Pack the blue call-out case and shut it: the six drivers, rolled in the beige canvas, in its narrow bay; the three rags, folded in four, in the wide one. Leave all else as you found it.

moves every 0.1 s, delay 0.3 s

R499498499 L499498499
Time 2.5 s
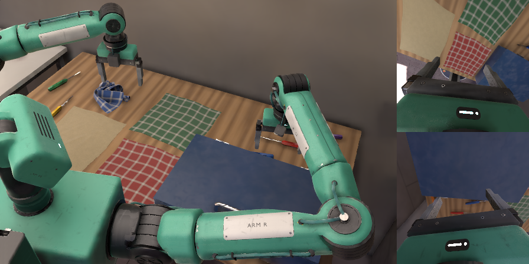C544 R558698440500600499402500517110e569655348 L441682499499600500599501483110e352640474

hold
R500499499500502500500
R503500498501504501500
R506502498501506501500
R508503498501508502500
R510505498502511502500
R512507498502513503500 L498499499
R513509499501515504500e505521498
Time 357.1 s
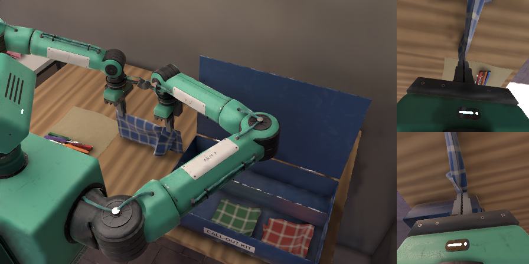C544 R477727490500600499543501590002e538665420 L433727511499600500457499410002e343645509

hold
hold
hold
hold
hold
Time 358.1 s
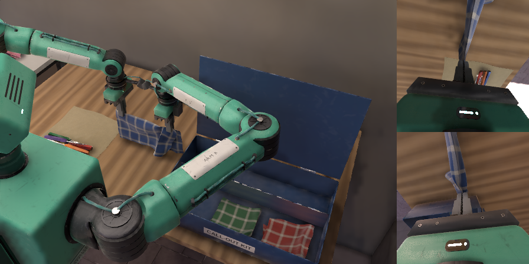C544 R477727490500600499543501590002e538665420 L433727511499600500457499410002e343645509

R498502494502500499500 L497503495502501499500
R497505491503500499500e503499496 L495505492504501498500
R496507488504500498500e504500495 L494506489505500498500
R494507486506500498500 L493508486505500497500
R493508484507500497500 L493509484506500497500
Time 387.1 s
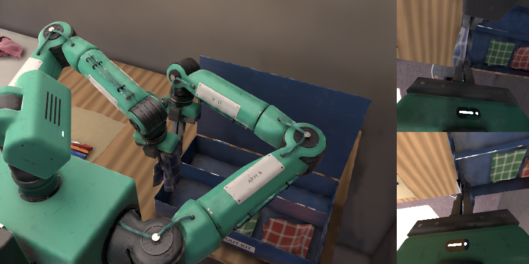C544 R486703452489597478590500457004e561659404 L477702432510597522590500457004e405638485

R504517499 L504517499
R500520500 L501519499
R497520500 L498519500
R495519501 L495519501
R492517502 L491518502
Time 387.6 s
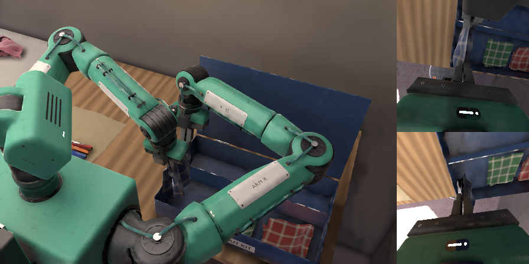C544 R492709451489597478590500457004e564663400 L482708431510597522590501457004e411642483

R489516504 L488517503
R487516504 L487516504
R488517504 L488517504
R491518503 L491518503e496511504
R494519501 L494519501e499509502
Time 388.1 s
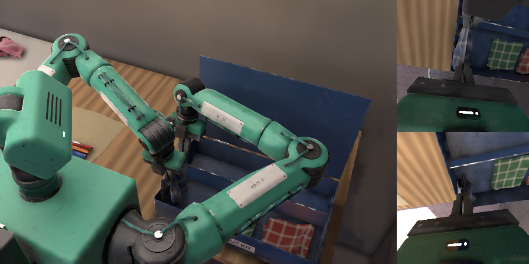C544 R489720452489597478590500457004e563669402 L479719432510597522590500457004e410648485

R500517498 L500516498e504510500
R505514496 L505514495
R511509493 L512510493
R516507491 L516507491
R518507490 L517506490
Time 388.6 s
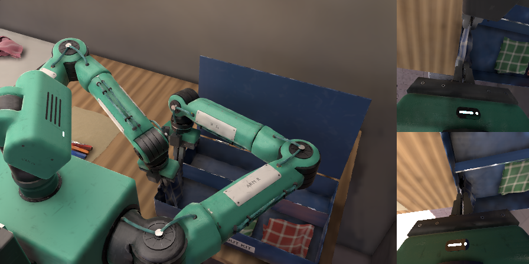C544 R485730453490597478590500457004e561674404 L476729433510597522590500457004e409652487

R517507490 L517507490
R517507491 L517508491
R517508492 L516508491
R516509492 L516508491
R516509491e508503485 L516510491
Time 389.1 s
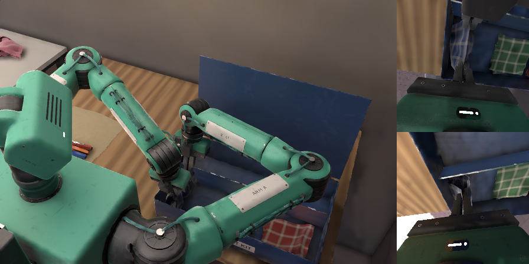C544 R494736449489597478591500457004e566677397 L484735429510597522590501457004e418657483

R515511492e507504486 L514511492
R514513493e506506487 L513513493
R513514494e504507490 L513514493
R512513494 L513514493
R510512494 L510512494
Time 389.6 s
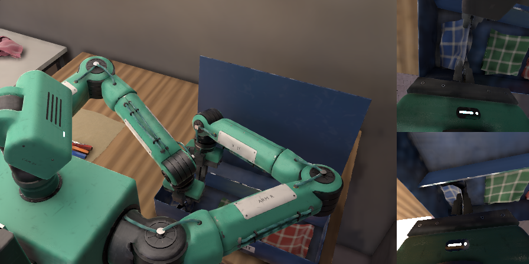C544 R503742444489597478590500457004e571679388 L494741424510597522590501457004e427662478

R508511496 L507510495
R505508497 L505508497
R503505498 L503506498e506504495
R501502499 L501502498
hold
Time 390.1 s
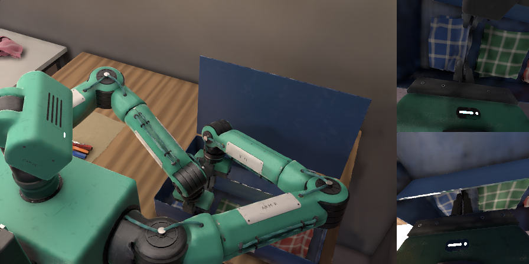C544 R510750441489597478590500457004e573682382 L500749421510597522590500457004e433668473

hold
hold
hold
R499498499500500500540 L498499499500500500540
R499498499500500500540 L498499499500500500540
R499498500500500500540 L499498500500500500540
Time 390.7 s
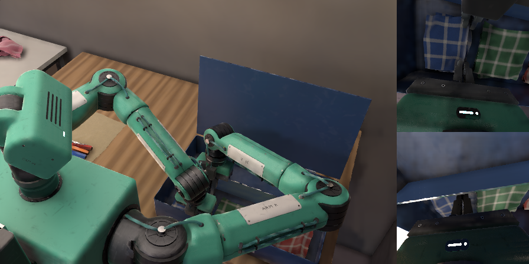C544 R511752441489597478590500457004e573682381 L502751420510597522590500457004e435668472

R499498500500500500540 L499498500500500500535
R499498500500500500525
hold
hold
hold
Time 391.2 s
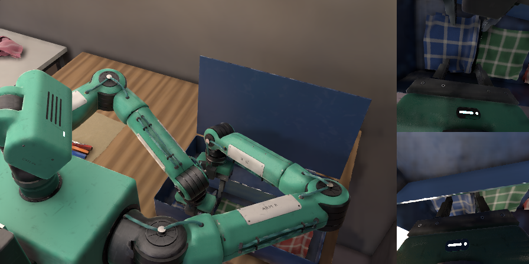C544 R511751441489597478590500457064e573682381 L501751420510597522590500457071e435668472

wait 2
R499492499 L500492499
R500484498 L500484499
R501475498 L500474499
R500468498 L501467499
R499465499 L499465499
R497464501 L497465500e495482502
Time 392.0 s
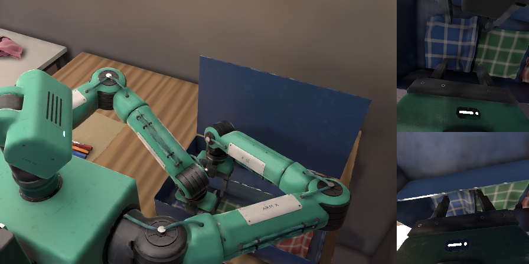C544 R511748440489597478590501457069e574681380 L502748420510597522590500457071e434667472

R494465501 L495465501e493482503
R493465502 L494465502e492482503
R493465502 L493465502
R494466501 L493466502
R495473501 L494473501
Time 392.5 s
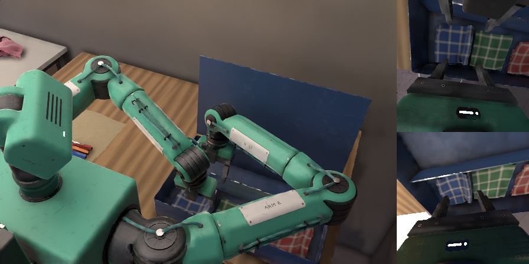C544 R511731441489597478590501457069e574673380 L501730420510597522590500457071e432657473

R496481501 L496481501
R497490500 L498490501
hold
hold
hold
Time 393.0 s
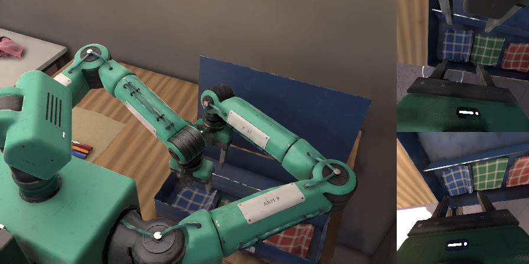C544 R508716442489597478590501457069e573667383 L499715422510597522590500457071e428649475

L498498499
hold
L498498499
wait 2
R498498499501497500500 L492498502500502500497
R498497500502495500497e500498500 L486498505500505501495
R497497500502492500500 L480497508499509502500
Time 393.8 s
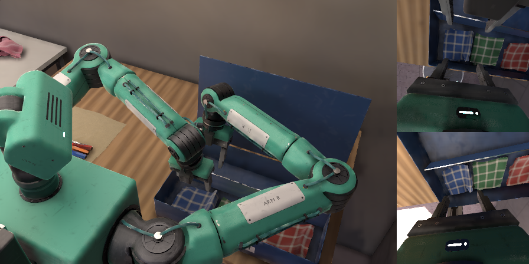C544 R508715442489597478590501457069e573667383 L499714422510597522590500457071e428649475

R497497500503489500496 L474497511499511503496
R497497499504486501500 L468497514499513503500
R497496499504485501496 L464497515499515504495e466501519
R497495500504484501500 L462496516499517504500e463501518
R497495500504483501496 L462496516499517504497e461502517
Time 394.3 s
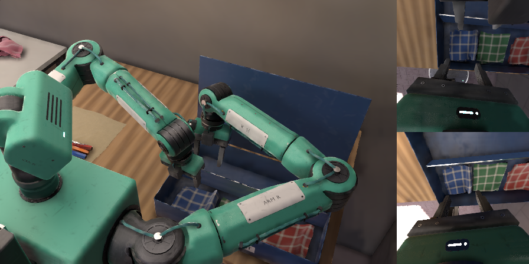C544 R508715442491598480595502469062e573666383 L491714425510597520584502446062e420649480

R496496500504483501500 L466498514499516504500
R496497500504484501500 L472498512499517504500
R494498499504484501500 L477499510499517503500
R492498498504483500495 L480499508499516503495
R490498499504483500500 L481500508499517503500
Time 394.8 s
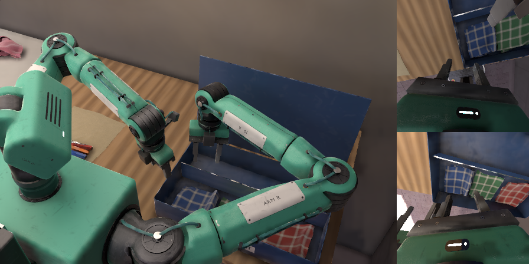C544 R507713442494599486600506499054e573666383 L472713434509598515564506423054e400649490

R489498499503483500497 L481500508499517502500
R489499499503483499500 L480500508499517502500
R489499499503484499500 L480499508499517503495
R489499499503484500500 L481499508499517503500
R489499499504483500495 L481500508498517502500
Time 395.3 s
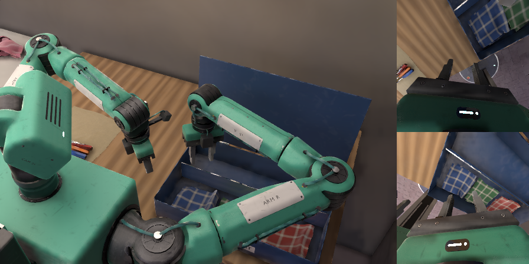C544 R503713442497600491595506531046e572667385 L461713440508599510535507407049e387652494

R490499499504483500500e498500504 L481500508498516502500
R489499498503483500497 L480500508499516502496
R485500494502483499500 L481500508499517502500
R480501489502483499500 L481500508499517503497
R476500485501483500500 L481499508499517503500
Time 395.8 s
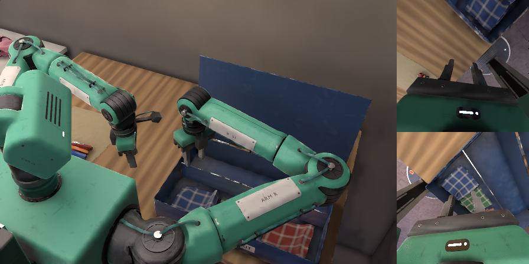C544 R497713442499600498580502560041e571667388 L451714445506600505504505400044e373655497

R474500483500484500496 L481499507499517502500
R476500484500486500500 L483499507499515502500
R480500486500488500500 L486499506499512502500
R485500489499490500500 L489499504499509502500
R489499492499493500500 L492499502499506501497
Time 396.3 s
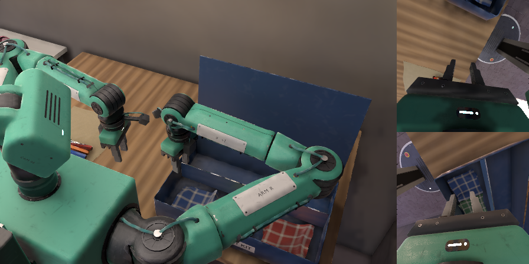C544 R487714436500600500557499582034e568667394 L441714449502600501471502404037e360658497

R494499495500497501500 L496499501500503500500
hold
R500499499500500500500
hold
R499498499
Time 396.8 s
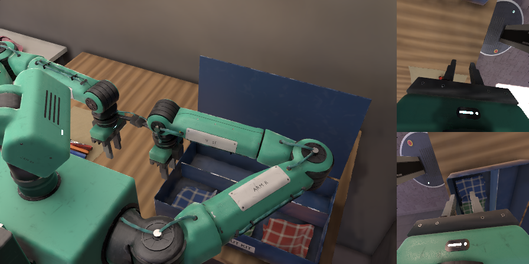C544 R479715432500600500543500590034e565668399 L436715452500600499457500410034e354660496

hold
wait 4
R500499499 L501499499
hold
L501499499
R500498499
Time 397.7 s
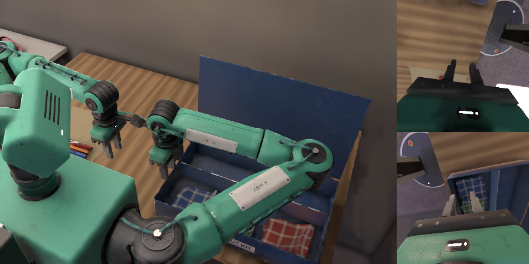C544 R479715431500600500543500590034e565668399 L436715452500600500457500410034e354660496

hold
hold
B499505500
B498514500
B497524499
B497534499
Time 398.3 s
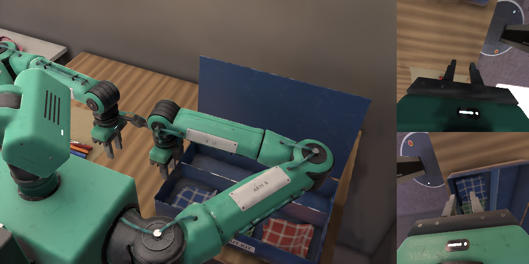C544 R479715431500600500543500590034e565668398 L436715452500600500457500410034e355660496

B496543500
B494550500
B493556499
B493561499
B493564499
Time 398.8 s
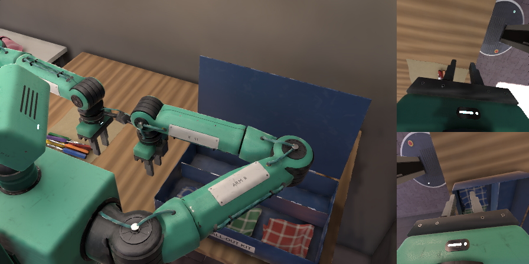C544 R466715436500600500543500590034e551668403 L423715457500600500457500410034e341660501

B493566499
B493568500
B492567500
B492564499
B493559499
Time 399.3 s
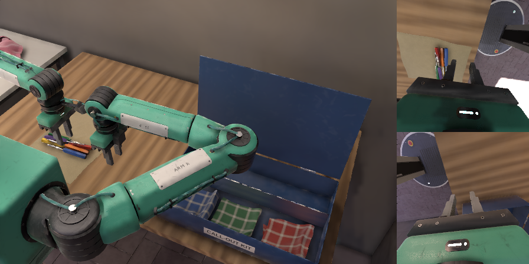C544 R434715447500600500544500590034e519668413 L391715468500600500457500410034e310660513

B494555499
B495548500
B496540500
B497532500
B497522499
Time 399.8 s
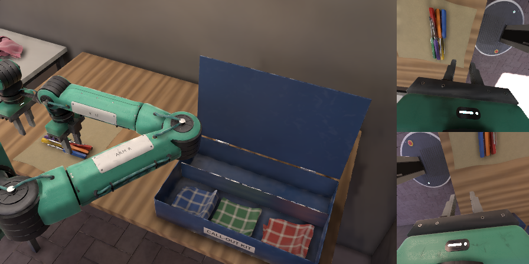C544 R401715458500600500544500590034e487668424 L359715479501600500456500410034e278660524

B498512500
hold
hold
hold
hold
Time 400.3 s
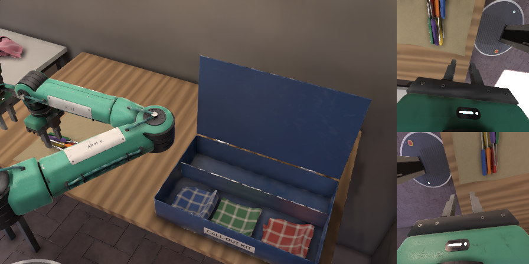C544 R387715463500600500544500590034e473668429 L344715484501600500456500410034e263660529

hold
hold
hold
hold
R499506499 L499506499
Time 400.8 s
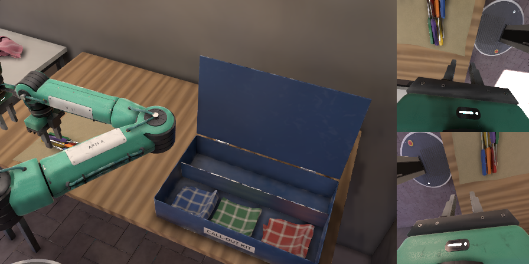C544 R387715463500600500544500590034e473668429 L344715484500600500456500410034e263660529

R499515499 L499516499
R498526500 L499526500
R498534500 L499534500
R497538500 L498537500
R497538499 L498538500500500500503
